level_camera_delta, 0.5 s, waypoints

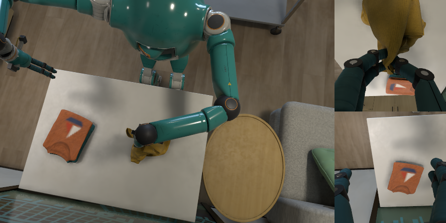R -526 876 352, 0 100 0, 99 0 -17, 126, tips 0 -75 146, 12 74 147, -12 74 147. L -125 1002 107, -21 97 8, -33 0 -94, 0, tips 0 6 147, 12 -8 147, -12 -9 148. Base. Camera 1179, -1 98 21, 100 1 0

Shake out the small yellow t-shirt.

R500500500 L510422498507500517500t500466476i500527485m500527485 B500500500
